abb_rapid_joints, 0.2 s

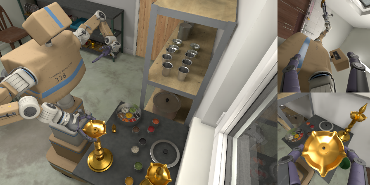R joints 133 70 -121 129 -46 -4 -152, 443 -270 351, 61 40 -68, 54 -84 0, 104, tips 0 -61 146, 0 59 147. L joints 52 102 -93 131 18 71 -84, 181 235 407, -7 -97 21, 51 15 84, 126, tips 0 75 146, 0 -74 147. Torso joints 569. Base. Camera 780 -674 1119, -21 68 -70, 93 36 7
T_ROB_R: MoveAbsJ [133.3,69.5,-120.7,129.4,-46.4,-4.3,-151.8], vmax, fine, tool0;
T_ROB_R: g_MoveTo 104.0;
T_ROB_R: Set_thumb [0.0,-61.1,146.4];
T_ROB_R: Set_index [0.0,59.5,147.2];
T_ROB_L: MoveAbsJ [52.2,101.8,-92.9,131.4,18.1,70.6,-84.0], vmax, fine, tool0;
T_ROB_L: g_MoveTo 126.1;
T_ROB_L: Set_thumb [0.0,74.6,146.0];
T_ROB_L: Set_index [0.0,-74.1,146.5];
Set_torso [568.9];
Set_base [0.0,0.0,0.0];

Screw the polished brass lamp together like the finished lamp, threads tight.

T_ROB_R: MoveAbsJ [131.7,69.9,-121.1,129.7,-45.2,-5.8,-152.8], vmax, fine, tool0;
T_ROB_R: g_MoveTo 89.3;
T_ROB_R: Set_thumb [0.0,-34.6,147.0];
T_ROB_R: Set_index [0.0,20.4,145.8];
Set_base [-0.1,-0.1,0.0];
